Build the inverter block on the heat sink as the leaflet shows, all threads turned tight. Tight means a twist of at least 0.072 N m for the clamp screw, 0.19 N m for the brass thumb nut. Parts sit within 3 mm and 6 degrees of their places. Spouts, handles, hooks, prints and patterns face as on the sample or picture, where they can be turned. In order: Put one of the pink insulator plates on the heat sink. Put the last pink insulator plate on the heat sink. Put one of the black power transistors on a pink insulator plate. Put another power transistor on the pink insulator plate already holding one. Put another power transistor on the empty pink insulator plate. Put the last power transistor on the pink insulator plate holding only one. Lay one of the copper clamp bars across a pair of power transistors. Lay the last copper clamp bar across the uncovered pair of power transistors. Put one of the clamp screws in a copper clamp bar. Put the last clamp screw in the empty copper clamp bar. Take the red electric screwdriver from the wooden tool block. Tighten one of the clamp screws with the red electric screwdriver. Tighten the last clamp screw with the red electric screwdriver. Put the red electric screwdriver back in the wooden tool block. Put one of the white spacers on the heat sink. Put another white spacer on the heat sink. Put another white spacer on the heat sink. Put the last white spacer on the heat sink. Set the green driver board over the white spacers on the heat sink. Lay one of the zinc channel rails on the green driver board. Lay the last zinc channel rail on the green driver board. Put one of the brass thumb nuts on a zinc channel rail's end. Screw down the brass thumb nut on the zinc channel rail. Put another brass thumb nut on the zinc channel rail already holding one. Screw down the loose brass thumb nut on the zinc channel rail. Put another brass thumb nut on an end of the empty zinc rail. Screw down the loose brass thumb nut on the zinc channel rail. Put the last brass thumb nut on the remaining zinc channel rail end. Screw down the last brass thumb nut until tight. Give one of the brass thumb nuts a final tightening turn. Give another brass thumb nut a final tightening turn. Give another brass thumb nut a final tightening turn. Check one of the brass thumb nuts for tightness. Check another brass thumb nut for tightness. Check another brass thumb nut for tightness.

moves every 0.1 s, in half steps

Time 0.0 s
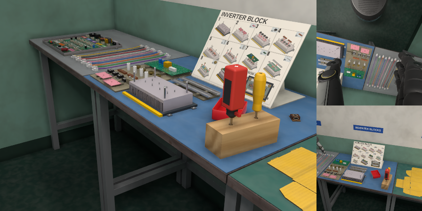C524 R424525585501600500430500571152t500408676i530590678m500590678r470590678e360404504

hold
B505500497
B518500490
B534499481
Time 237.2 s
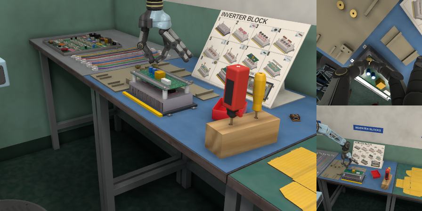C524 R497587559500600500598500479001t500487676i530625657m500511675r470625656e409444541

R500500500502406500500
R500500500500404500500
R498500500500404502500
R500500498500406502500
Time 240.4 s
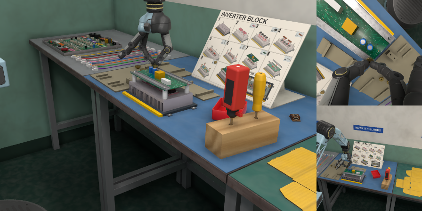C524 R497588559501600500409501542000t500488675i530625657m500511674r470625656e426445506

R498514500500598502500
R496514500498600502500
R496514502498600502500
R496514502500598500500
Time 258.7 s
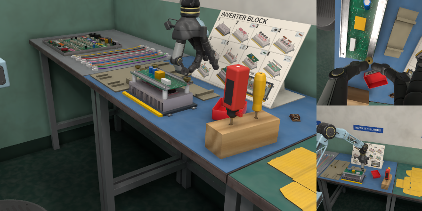C524 R524586517500600500573500568004t500488667i530627655m500515665r470609670e430450512

Rt500506499m500498501r500502499
Rt500506499m500498501r500502499
Rt500506499m500498501
Rt500505499m500498501r500502499
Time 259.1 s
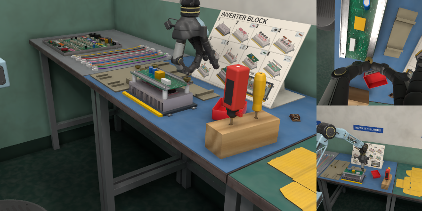C524 R524586518500600500573500568000t500493666i530627655m500514667r470609669e430450512

R498500500500498500500
R498500500500484500500
R500500500500468500500m500498500r500502499
R500500500500452500500t500502499r500502498
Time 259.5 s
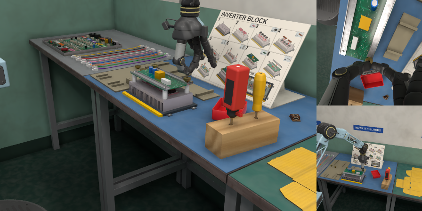C524 R524586518500600500561500579000t500494667i530627655m500514668r470612667e430450511

R500500498500438500500t500502500m500498501r500502499
R500500498500422500500
R500500500500408500500t500502500r500502499
R500500502502404500500t500501500m500498500r500502498e506500467
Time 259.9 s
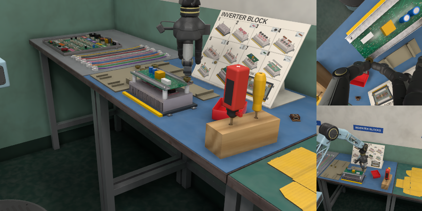C524 R524586518500600500505500600000t500494669i530627655m500514669r470613667e431450504

R500500500502402500500t500501501m500498501r500502498
R500500500500402500500t500499503r500502498
R500500500500402500500r500502498
R500500500500404500500t500498503m500498501r500502498
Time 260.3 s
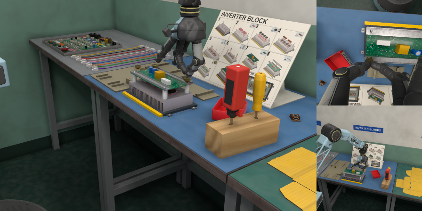C524 R524586518500600500437500577000t500492672i530627655m500514671r470608670e432450496

R500500500500404500500t500497503m500498501r500502499
R500500500500402500500t500497503r500502499
R500500500502404500500t500497502m500498500
R500500500502416502500t500497502m500498501r500502499
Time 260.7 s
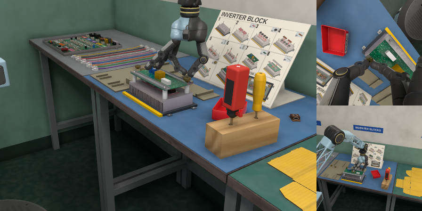C524 R524586517500600500401500517000t500489675i530627655m500512672r470609670e434452487

R500500498500430502500m500498500r500502499
R500504500500446500500m500498500r500502499
R498506502500458500500m500498500e508512463
R498508500500476500500m500498500r500502499e510516463
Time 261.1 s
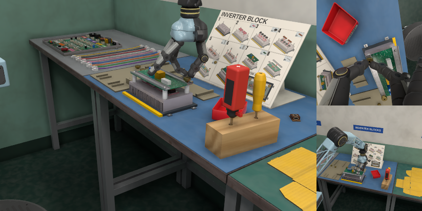C524 R524587518500600500402500479000t500487676i530627655m500510672r470609669e435454481

R500510498500496500500m500498500e507514473
R500512500500518500500m500498500e506510483
R500514500500536500500m500498500r500502499
R498512498500554500500t500498502r500502498
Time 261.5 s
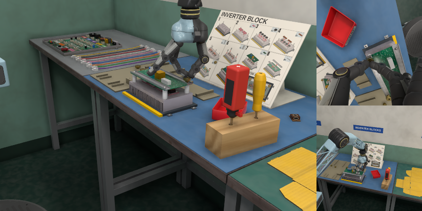C524 R525588518501600500400501495000t500489675i530627655m500509673r470612667e436455477

R498512498500570502500t500497502m500498500r500502499
R498512498500584502500t500497502
R498512498500594502500t500497502m500498500r500502499
R498512500498598502500r500502498
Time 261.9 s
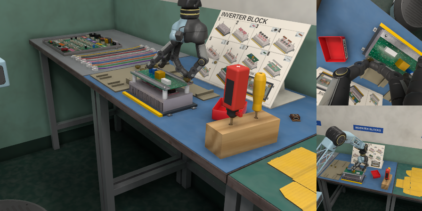C524 R524587518501600500416501554000t500488675i530627655m500509673r470613667e435453484

R498512500498600502500t500496502m500498500r500502498
R498512500500600502500t500496502m500498500r500502498
R496512500500598502500r500502498
R498512500500598502500m500498500r500502498
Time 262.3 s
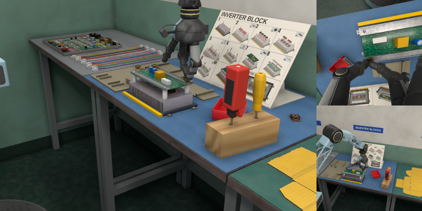C524 R524587517501600500472500596000t500487675i530627655m500508674r470608670e433451493

R498512502500598502500t500497502m500498500r500502499
R498512502500598500500t500498502r500502499
R498512502500598500500t500499502m500498501
R498512502500598502500r500502499
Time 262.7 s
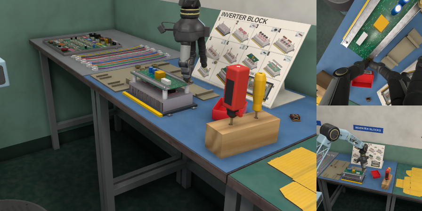C524 R524587517501600500542500591000t500487676i530627655m500508675r470609670e432450502

R498514502500598502500t500500501m500499501r500502499
R498514502500600500500m500500501r500502499
R498514504500600500500m500501501
R500514504500598500500t500501500r500502499
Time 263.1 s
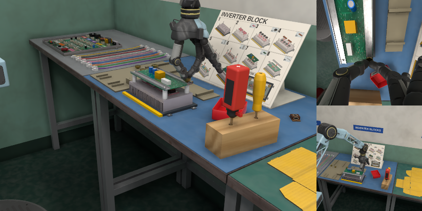C524 R524587517499600499592501540000t500487676i530627655m500508676r470609669e431451510

R500514504500598498500t500501499
R500514504500598498500
R500514504500598498500r500502499
R502512504500598500500t500502499m500501501r500502498
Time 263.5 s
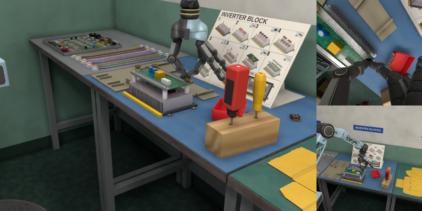C524 R524587517500600500595500470000t500487676i530627655m500507675r470612667e430452519

R502512504500598500500t500501499m500500501r500502499
R502512504500598498500
R502512504500598498500r500502499
R502512504498598498500t500502500r500502498
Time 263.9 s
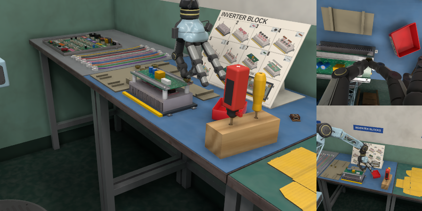C524 R524588517500600500553501415000t500486675i530627655m500507675r470613667e429454527

R504512503498600500500r500502498
R504510503500600500500
R504510502500598498500
R504510502498598498500
